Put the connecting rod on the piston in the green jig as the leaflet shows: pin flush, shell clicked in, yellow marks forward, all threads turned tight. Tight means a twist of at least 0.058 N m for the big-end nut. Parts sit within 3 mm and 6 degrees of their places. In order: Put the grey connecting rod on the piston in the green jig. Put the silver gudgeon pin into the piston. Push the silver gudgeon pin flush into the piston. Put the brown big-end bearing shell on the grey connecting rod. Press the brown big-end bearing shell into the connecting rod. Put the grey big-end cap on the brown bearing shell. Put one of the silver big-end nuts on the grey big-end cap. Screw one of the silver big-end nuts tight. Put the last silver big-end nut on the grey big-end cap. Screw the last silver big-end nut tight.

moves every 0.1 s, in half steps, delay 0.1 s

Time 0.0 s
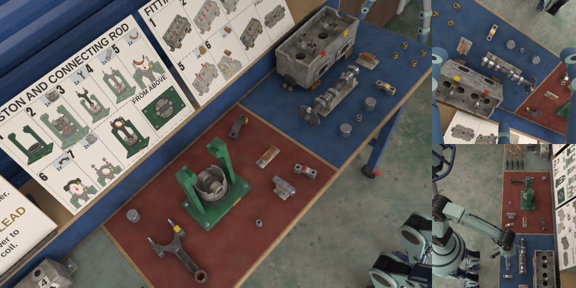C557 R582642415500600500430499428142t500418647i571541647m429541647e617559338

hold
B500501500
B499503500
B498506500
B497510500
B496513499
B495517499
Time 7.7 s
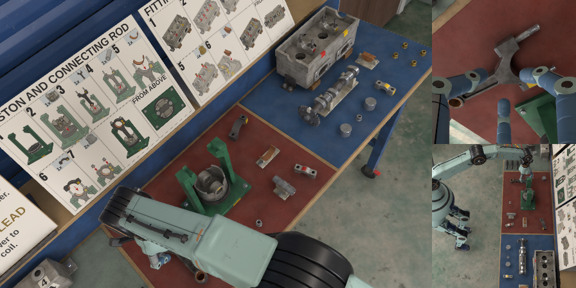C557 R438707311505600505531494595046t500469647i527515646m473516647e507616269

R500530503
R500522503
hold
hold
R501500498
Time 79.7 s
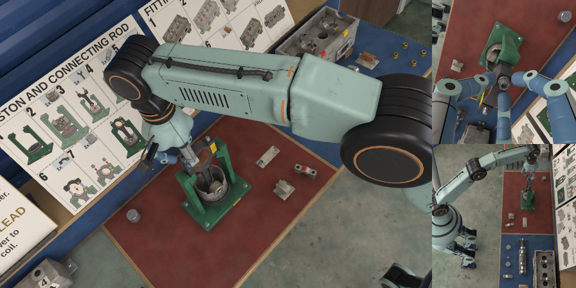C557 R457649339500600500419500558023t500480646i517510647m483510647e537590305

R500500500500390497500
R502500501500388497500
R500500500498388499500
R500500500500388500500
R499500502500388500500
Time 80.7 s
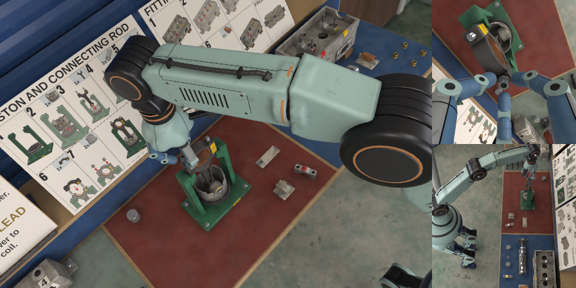C557 R457650339500600500491500400023t500480646i517510647m483510647e537590305

R500504500500436500500
R499506502500478500500
hold
R500502500
hold
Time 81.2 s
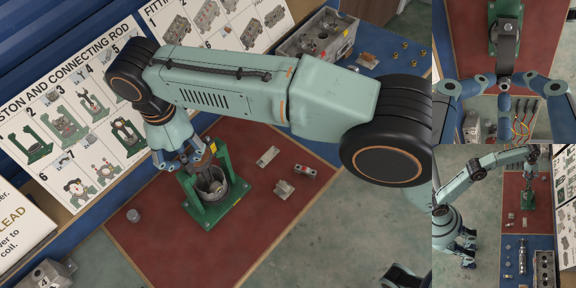C557 R457651339501600500530500405023t500480646i517510647m483510647e537590305

hold
R500500500500494500500t500505500i496497500m504497500
R500500500500488500500
Rt500505500i495497500m505497500
R500500500500500500500t500505500i495497500m505497500
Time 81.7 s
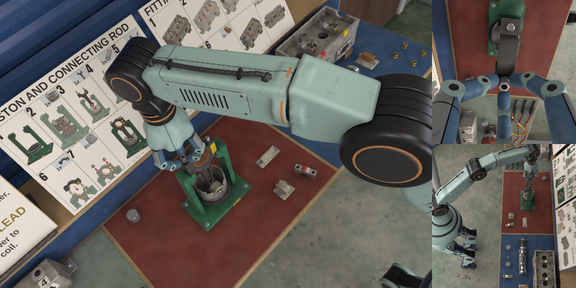C557 R457650339501600500535500406014t500485646i514507647m487508647e537590305

R500500500500508500500t500505500i495498500m505497500
R500500500500518500500t500501500i499500500m505497500
R500502500500536500500t500503498i495497497m505498497
R500502500500556500500t500509495i487493492m512493492
R500502500502582501500t500513494i483491490m515491490
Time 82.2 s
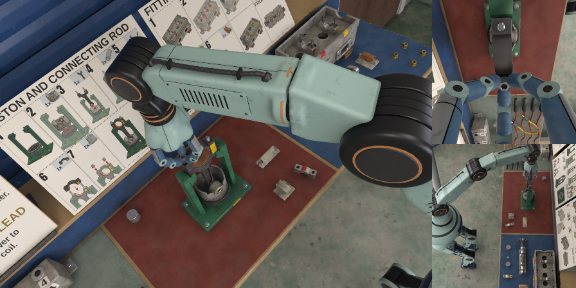C557 R457651339501600500509500400009t500487646i511506647m490506647e537590305

R500500500502604501500t500513493m515491490
R501500498500612500500t500513493i482490489m516490489
R501500498500614500500t500515492i481489488m518489488
R500500500502616501500i480489487m519489487
R500500500502616501500
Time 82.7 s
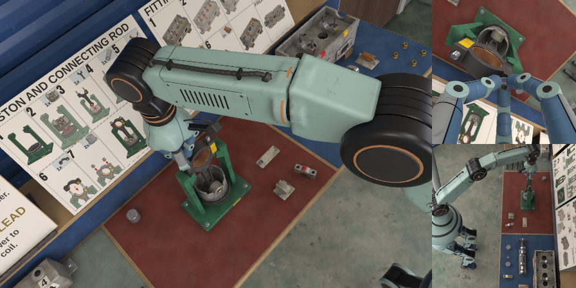C557 R457651339500600500419501442007t500488646i511505646m490505646e537590305

R501500498500616500500
R501500498500614500500
R501500498502616501500
R501500498502616501500
R498500499499614502500
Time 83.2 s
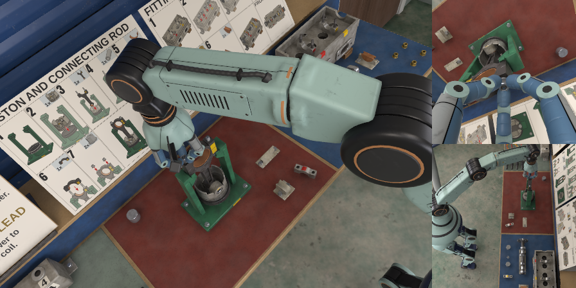C557 R458651339501600501411500546007t500488646i510506646m490506646e537590305

R498500499499616502500
R498500499502616501500
R500500497502614501500
R500500497502616501500
R498500499502616501500
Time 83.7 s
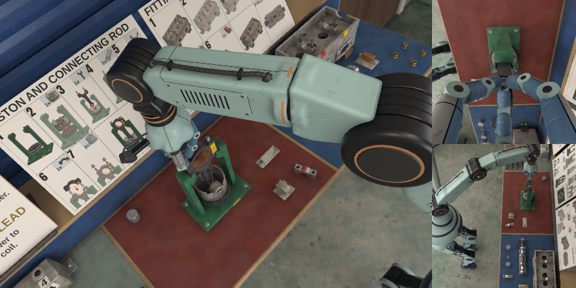C557 R458651339501600500500500600007t500488646i510506646m490506646e537590305

R498500499502616501500
R498500499500606500500
R498500499500568500500
hold
Rt500515492m519488487
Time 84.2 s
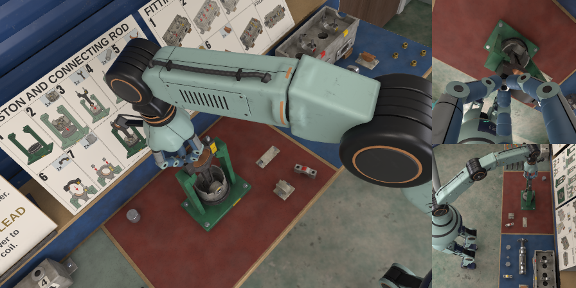C557 R458651339501600500568499574007t500489646i510506646m490506646e537590305

hold
R498498499t500511494i485491491m515490490
Rt500504498i495497497m505497497
R500496500t500499500i501500500m499501500
R500492500t500497500i503501500m498501500
R500492500500498500500t500495500i504502500m496502500
R500494500500482500500t500492500i506503499m494503499
R500498500500458500500t500495500
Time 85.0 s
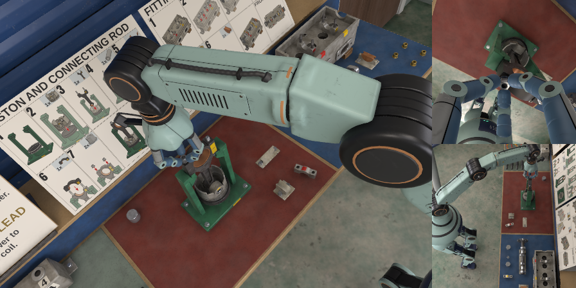C557 R457649339501600500563499578017t500483646i515508647m486508647e537590305

R500500500500430500500i503502500
R500500500498406499500
R500500500498396499500
R500500500498396499500
R502500501498394499500
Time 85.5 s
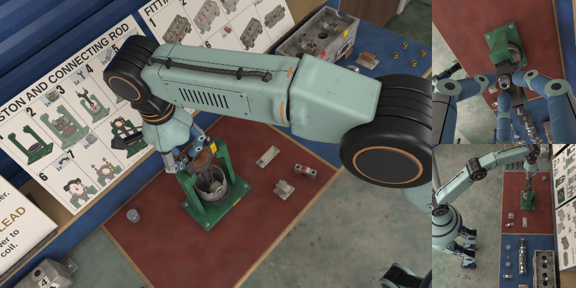C557 R457649339501600500493500600024t500480646i518510647m482510646e537590305

R502500501500394500500i499500500
R500500500500396500500
R500500500498396499500
R500502500498394499500
R500502500498392499500
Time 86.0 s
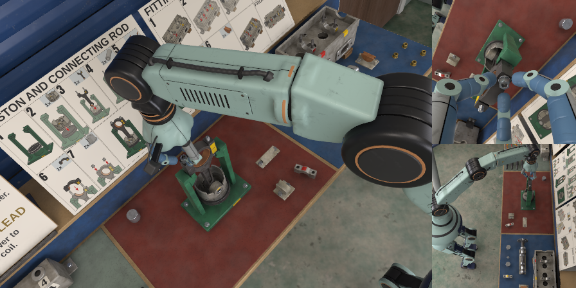C557 R458649339501600500413500549024t500480646i517510647m482510646e538590305

R500500500498394499500
R500500500498396499500
R500500500500396500500
R499500502500392500500
R500500500500394500500
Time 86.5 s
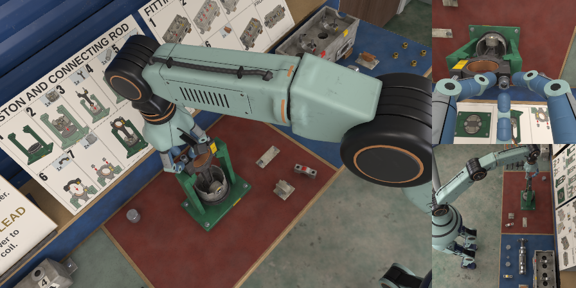C557 R458650339500600500412500452024t500480646i517510647m482510646e537590305

R500502500498396499500
R500500500500394497500
R499500502501392498500
R500500500500394500500
R500502500498400499500
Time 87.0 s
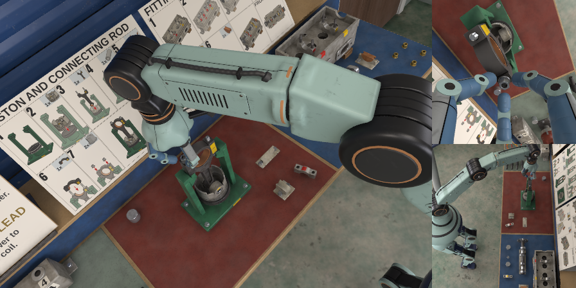C557 R457650339501600500493500400024t500480646i517510647m482510646e537590305

R500504500500440500500
R500508500500480500500
hold
R500502500500500500500
hold
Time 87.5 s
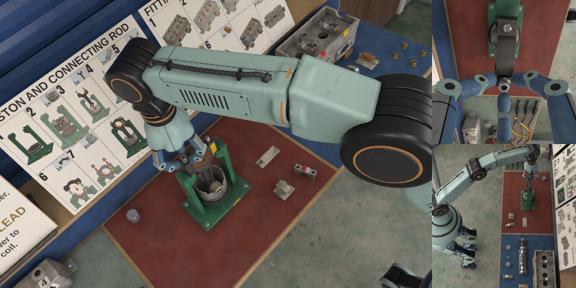C557 R457651339501600500530500405024t500480646i517510647m482510646e537590305

hold
R500500500500496500500t500504500i496497500m503498500
R500500500500492500500
Rt500504500i496497500
R500500500500500500500t500504500i495497500m503498500
R500502500500508500500t500504500m503498500
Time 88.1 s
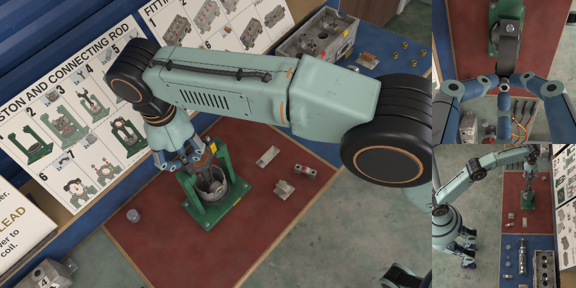C557 R457651339501600500534500406016t500485646i513507647m485509646e537590305

R500502500500518500500t500504501i495497500m503498501
R500500500500536500500t500502500i500500499m504498500
R500500500500556500500t500499500i500500499m504498500
R500502500502582501500t500504498i493497497m504498498
R500500500502604501500t500511495i485492493m511493494
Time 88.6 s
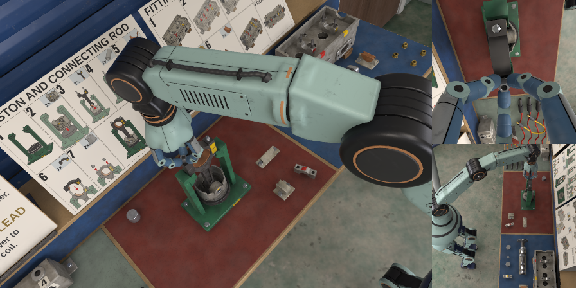C557 R457651339501600500499500400011t500487647i512506647m489507647e537590305

R502500501500612500500t500516492i478488487m517489488
R500500500499614502500t500517490i478488485m519488486
R500500500502616501500t500516491
R500500500502616501500m519489487
R500500500502616501500i479487486
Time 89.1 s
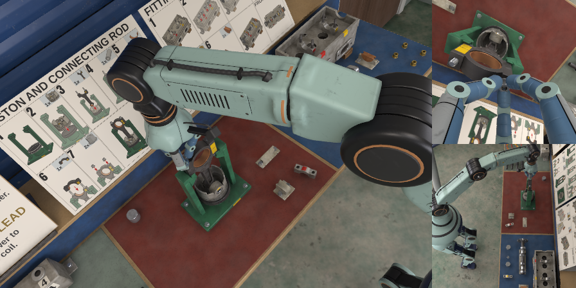C557 R458651339501600500412501452007t500489646i510506647m489506646e537590305

R500500500502616501500
R500500500500614500500
R500500500500614500500
R500500500502616501500
R500500500502614501500
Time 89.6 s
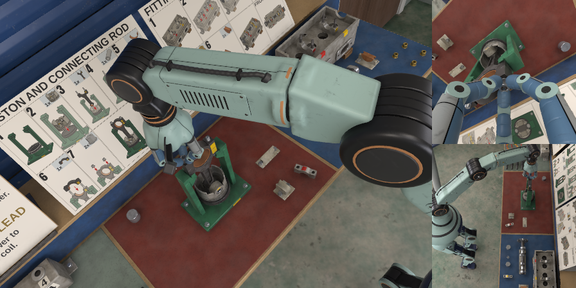C557 R458651339501600500417501556007t500489646i510506647m489506646e537590305

R502500501502616501500
R502500501502616501500
R500500500502614501500
R500500500502616501500
R500500500502614501500
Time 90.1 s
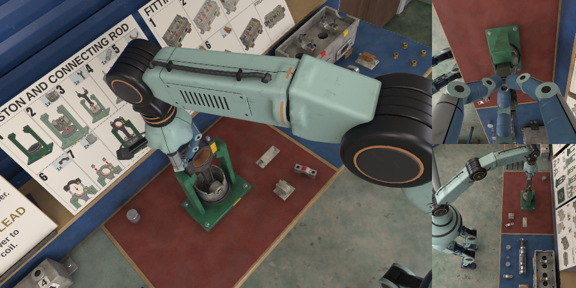C557 R457651339501600500512500599007t500489646i510506647m489506646e537590305

R500500500502606501500
R500500500500566500500
hold
Rt500513493i482489488m516491489
R501500498500500500500t500511495i485490491m513492492
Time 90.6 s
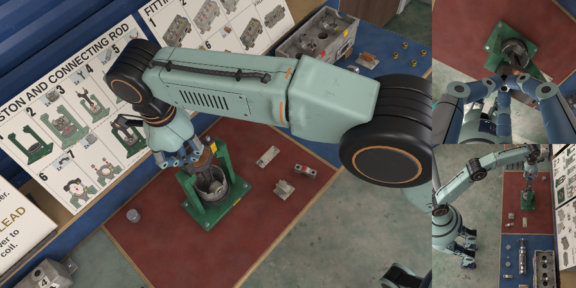C557 R457651339501600500567499574007t500489646i510506647m489506646e537590305

hold
R500500500t500508496i488492493m510494494
R500498500t500503498i496497498m504498498
R500496500t500499500i501501500m499501500
R500494500t500497500i503502500m498502500
R500492500500496500500t500496500i504502500m496502500
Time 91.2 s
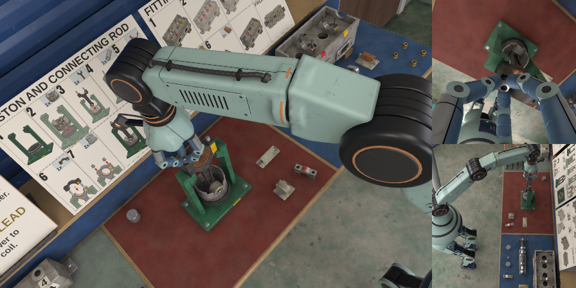C557 R457651339501600500567499574011t500487647i512507648m488507647e537590305

R500494500500480500500t500493500i507504499m494503500
R500496500500460500500i505503499m496502500
R500498500500430500500t500497500
R500500500498408499500i501501500
R500500500498398499500
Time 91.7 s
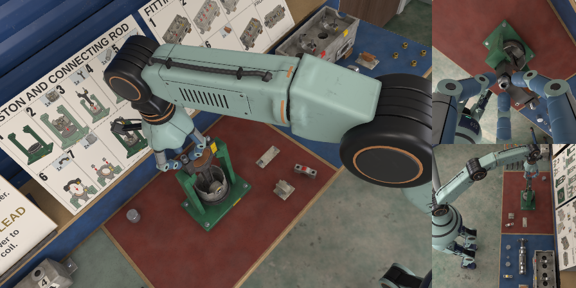C557 R457650339501600501533499594024t500480647i518510646m483510646e537590305

R502500501498394499500
R503500500498394499500
R500500500500394500500
R500500500500394500500
R500500500498396499500
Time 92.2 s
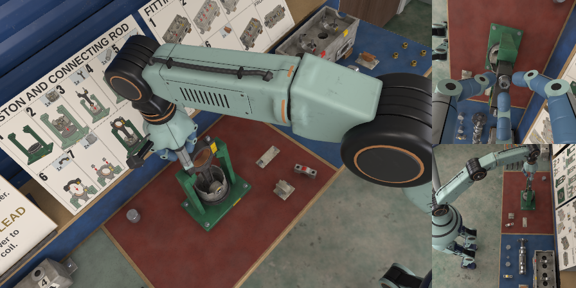C557 R458650339500600501438500579024t500480647i518510647m483510646e538590305

R500502500498394499500
R500502500498394499500
R500500500498396499500
R500500500500394500500
R500500500500392500500
